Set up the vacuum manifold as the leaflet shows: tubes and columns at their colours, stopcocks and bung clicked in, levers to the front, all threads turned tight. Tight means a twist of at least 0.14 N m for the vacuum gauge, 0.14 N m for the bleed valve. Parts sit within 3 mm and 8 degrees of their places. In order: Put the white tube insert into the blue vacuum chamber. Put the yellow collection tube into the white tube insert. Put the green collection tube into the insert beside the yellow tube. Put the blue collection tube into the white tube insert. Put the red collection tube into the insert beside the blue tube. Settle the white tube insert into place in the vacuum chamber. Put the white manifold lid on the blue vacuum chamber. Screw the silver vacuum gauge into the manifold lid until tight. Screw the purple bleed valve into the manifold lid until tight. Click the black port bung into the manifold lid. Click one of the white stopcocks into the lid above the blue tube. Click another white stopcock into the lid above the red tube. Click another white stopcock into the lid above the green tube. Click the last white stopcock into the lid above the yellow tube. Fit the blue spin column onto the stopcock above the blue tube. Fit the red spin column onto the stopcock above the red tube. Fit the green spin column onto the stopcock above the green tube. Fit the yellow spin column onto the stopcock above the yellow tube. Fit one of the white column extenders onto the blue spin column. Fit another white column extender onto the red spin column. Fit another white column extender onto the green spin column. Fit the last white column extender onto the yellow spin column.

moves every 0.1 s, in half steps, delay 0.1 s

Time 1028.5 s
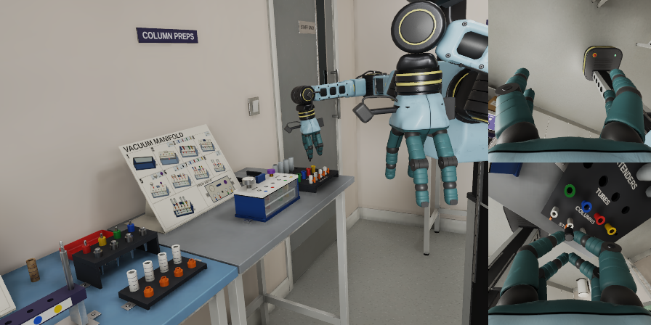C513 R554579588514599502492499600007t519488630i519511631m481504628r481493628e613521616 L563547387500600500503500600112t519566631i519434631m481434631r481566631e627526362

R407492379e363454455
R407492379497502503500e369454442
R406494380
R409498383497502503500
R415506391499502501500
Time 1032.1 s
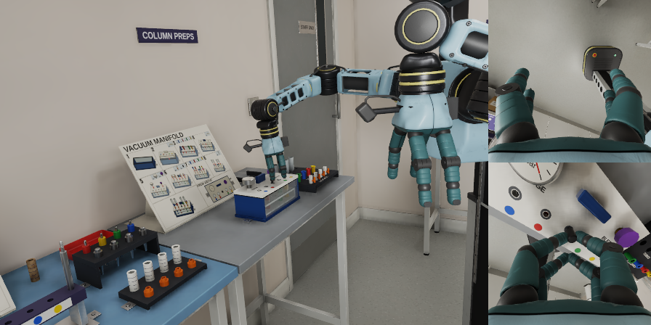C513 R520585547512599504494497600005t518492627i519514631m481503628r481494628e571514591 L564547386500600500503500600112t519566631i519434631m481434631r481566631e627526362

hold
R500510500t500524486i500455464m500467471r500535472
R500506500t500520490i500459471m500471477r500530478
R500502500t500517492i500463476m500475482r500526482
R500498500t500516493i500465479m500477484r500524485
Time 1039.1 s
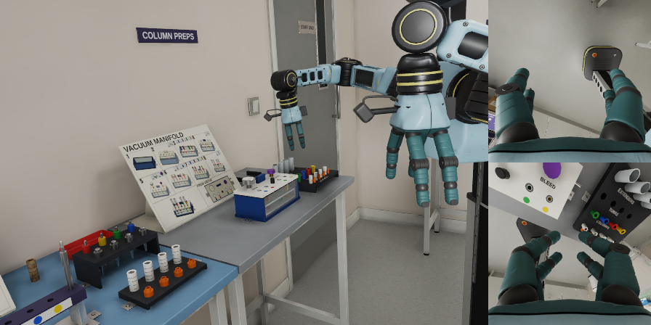C513 R544564575514599508511491599025t519480631i519520631m481520631r481480631e604514613 L563547387500600501503499600112t519566631i519434631m481434631r481566631e627526362

R607514626494518497500
R606534622493520499500
R599556614494520500500
R586588599494520500500
R571614580496516499500
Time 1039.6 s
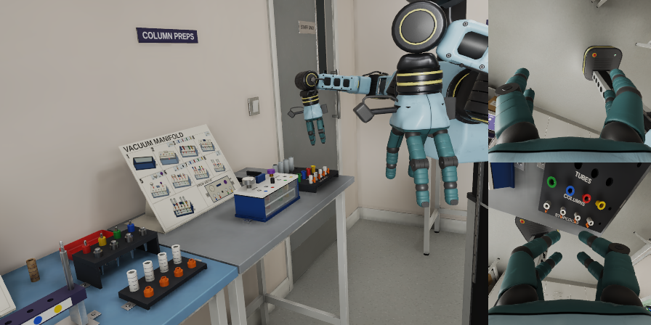C513 R566571600514599499524497597025t519480631i519520631m481520631r481480631e635530616 L563547387500600500503500600112t519566631i519434631m481434631r481566631e627526362

R548628554497514500500e564530482
R529626531499512501500e538520488
R515602513
R507572504
R504538501
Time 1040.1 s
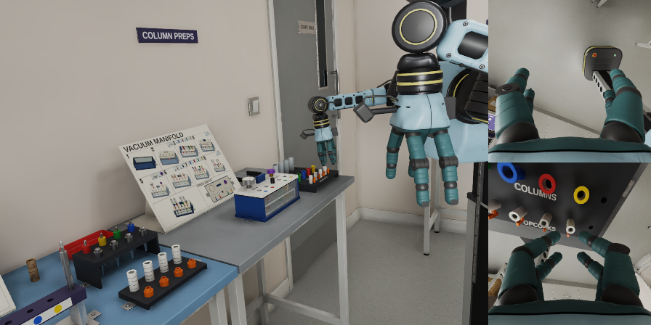C513 R574596610514599495533500594025t519480631i519520631m481520631r481480631e643534613 L563547387500600500503500600112t519566631i519434631m481434631r481566631e627526362

hold
hold
hold
hold
hold
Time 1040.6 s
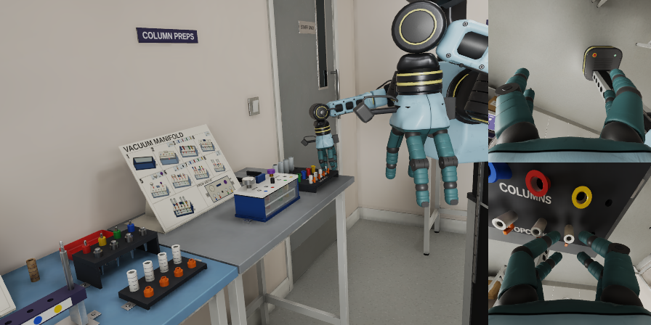C513 R574599610513599496533500594025t519480631i519520631m481520631r481480631e643534613 L563547387500600500503500600112t519566631i519434631m481434631r481566631e627526362

R500500500
R499500499
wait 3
R503500500t500504500i500496500m500495500r500504500
R501502499
Rt500504500i500496500m500495500r500504500
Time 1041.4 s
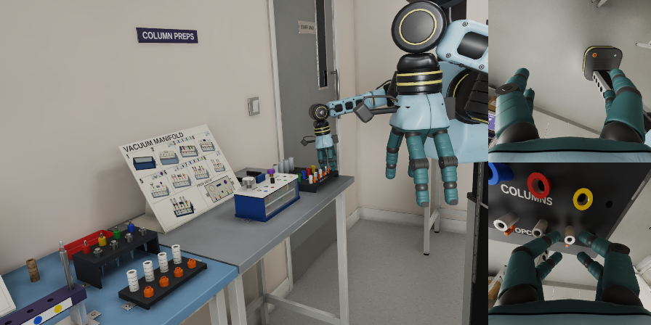C513 R574599610513599496533500594021t519482631i519519631m481518631r481482631e643534614 L563547387500600500503500600112t519566631i519434631m481434631r481566631e627526362

R501500499t500504500i500496500m500495500r500504500
Rt500504500i500496500m500495500r500504500
Rt500504500i500496500m500495500r500504500
Rt500504500i500496500r500504500
Rt500502499i500496499m500497499r500503499
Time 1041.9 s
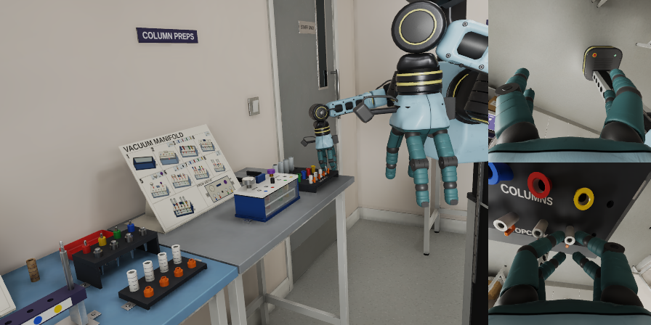C513 R574599609513599496533500594011t519487631i519514631m481511631r481487631e642534614 L563547387500600500503500600112t519566631i519434631m481434631r481566631e627526362

Rt500507497i500488495m500490495r500510496
R503496500t500511495i500481491m500483491r500516492
R503476500t500512494i500480490m500484491r500516492
R501450499t500513494i500479490m500486492r500515492
R492416490m500486493r500514493e494504500
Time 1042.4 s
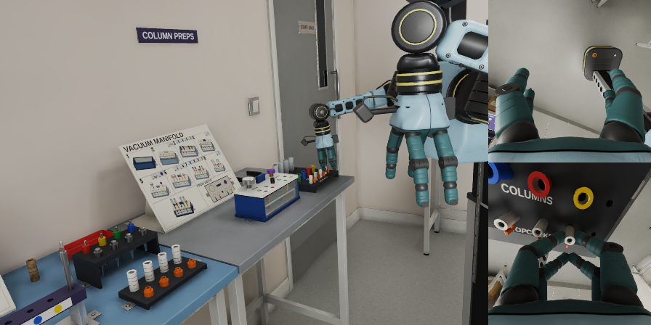C513 R574597609513599496533500594008t519489630i519513631m481504628r481493629e643534613 L563547387500600500503500600112t519566631i519434631m481434631r481566631e627526362

R483390480
R464384454499500499500
R445394429
R426420406
R414444393
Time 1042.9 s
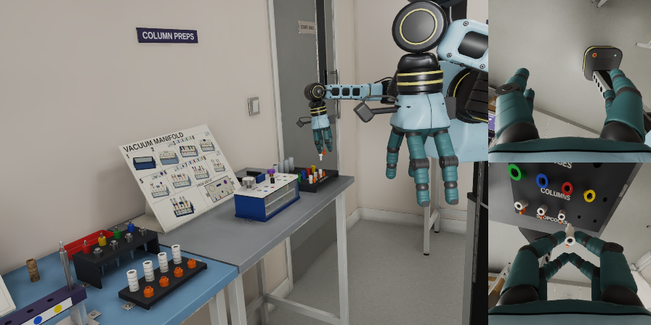C513 R567575601513599496533500594008t519489630i519513631m481504628r481493629e632529616 L564547387500600500503500600112t519566631i519434631m481434631r481566631e627526362

R409468383
R406482380
R406492377499502501500
R406496377e366440457
R407498376
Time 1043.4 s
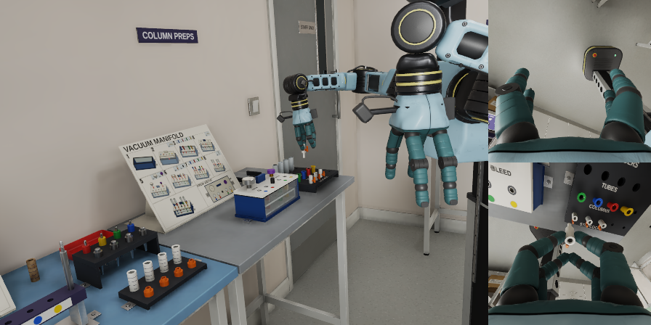C513 R546569576514599496533499594008t519489630i519513631m481504628r481493629e603516613 L563547387500600500503500600112t519566631i519434631m481434631r481566631e627526362

R406498377
R406500377
R406502377
R406506377
R406510380e401496389
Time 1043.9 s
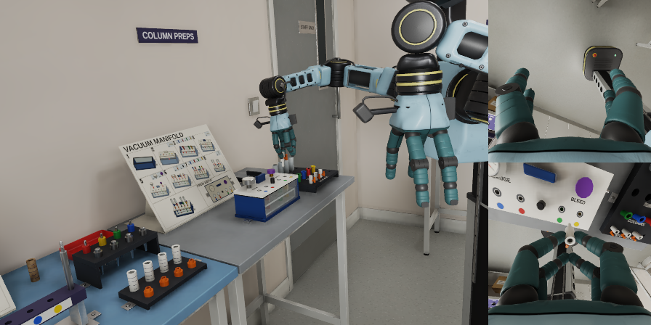C513 R525569550514599496534499594008t519489630i519513631m481504628r481493629e577508596 L563547387500600500503500600112t519566631i519434631m481434631r481566631e627526362

R415522388e415504388
R426532403e429512393
R450538433
R471538463
R491526486
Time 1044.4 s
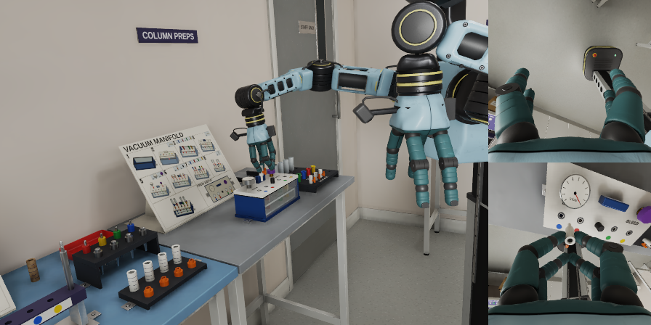C513 R509575530514599496534499594008t519489630i519513631m481504628r481493629e563511576 L563547386500600500503500600112t519566631i519434631m481434631r481566631e627526362

R499514499
hold
hold
hold
hold
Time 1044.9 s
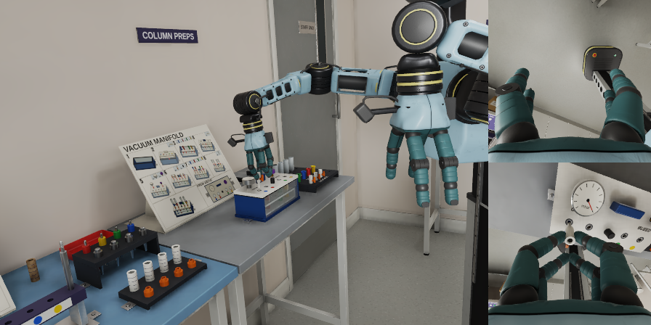C513 R508578529513599496534500594008t519489630i519513631m481504628r481493629e562512576 L563547386500600500503500600112t519566631i519434631m481434631r481566631e627526362

hold
R503498503
R504498504
hold
hold
hold
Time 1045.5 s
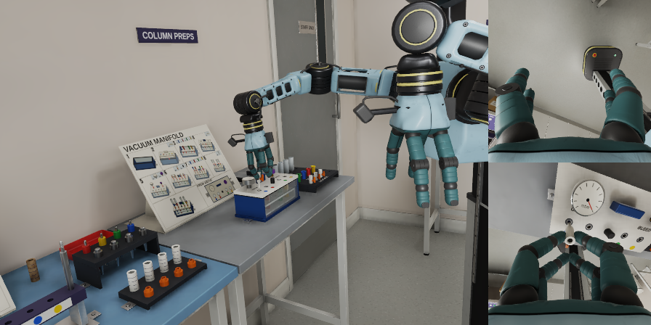C513 R508578529513599496534500594008t519489630i519513631m481504628r481493629e562511576 L563547386500600500503500600112t519566631i519434631m481434631r481566631e627526362

R500504503501502499500
R499510501501500496500
R500520500t499512496
R501526501501500499500
R501528501
R503526503
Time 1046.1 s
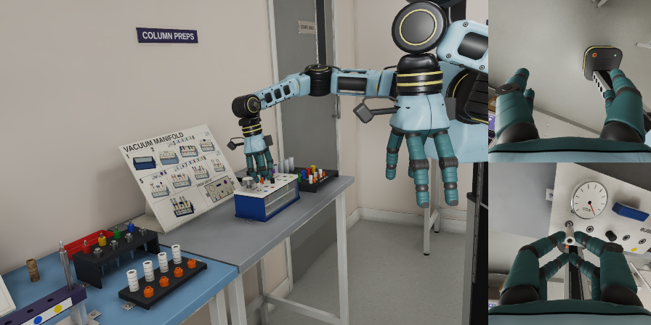C513 R508581529515599497534498594008t518488631i519512631m481504628r481493629e561514575 L563547386500600500503500600112t519566631i519434631m481434631r481566631e627526362

R503518503
hold
hold
hold
R503502503t501515493i500476487m500483490r500518490
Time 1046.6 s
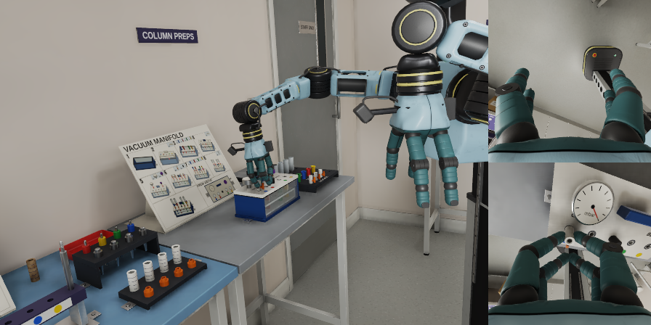C513 R508584529515599497534498594008t518488631i519512630m481504628r481493629e561515575 L563547386500600500503500600112t519566631i519434631m481434631r481566631e627526362

R503504503t501521488i500468480m500475483r500525483
R503508503t500522488i500467479m500474482r500527482
R503512503t500523488i500465477m500472481r500528481
R503518503t500524487i500463474m500470478r500530478
R503522503t500524486i500462473m500470477r500531477
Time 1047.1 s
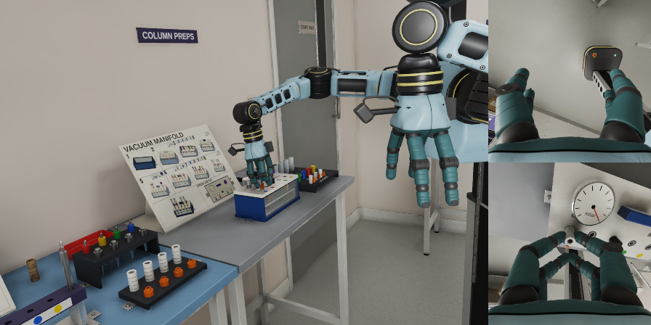C513 R508585529514599497534498594007t519489630i519512630m481504628r481494628e561515575 L563547386500600500503500600112t519566631i519434631m481434631r481566631e627526362

hold
Rm500470476
R502510504t500525486
R502502504
hold
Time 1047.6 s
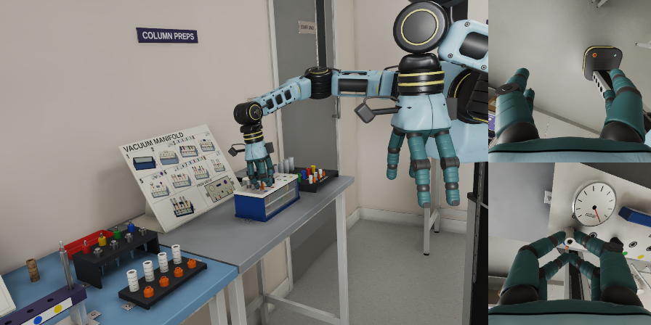C513 R508585529514599497534498594006t519489630i519512630m481503628r481494628e561515574 L563547386500600500503500600112t519566631i519434631m481434631r481566631e627526362

R503502503
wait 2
R503502503t500514494i500479489m500483490r500517490
Rt500501500i500501500m500499500r500499500
Rt500498500i500502500m500502500r500498500
Rt500496500i500504500m500504500r500497500
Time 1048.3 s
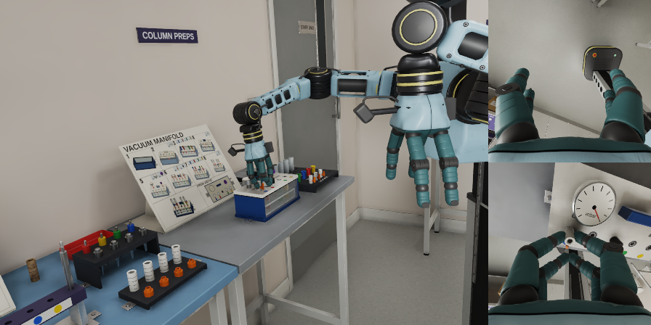C513 R508585529514599497534498594009t519488630i519514630m481504629r481492629e561515574 L563547386500600500503500600112t519566631i519434631m481434631r481566631e627526362

Rt500493500i500506500m500511501r500493501
R503496503t500492500i500506500m500512501r500492501
R503476503t500496501i500503501m500510502r500492502
R506452505500498500500m500506501r500494501
R518428522500494500500m500504501
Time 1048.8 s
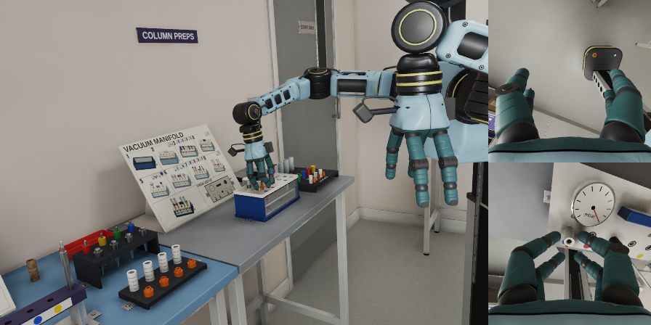C513 R508583529515599497534498594024t519480631i519520631m481517630r481483630e561514575 L563547387500600500503500600112t519566631i519434631m481434631r481566631e627526362

R536418543500490500500
R561426576500486500500
R580444602499482499500i500501500
R594466617499478499500
R599480624499476499500e599498605
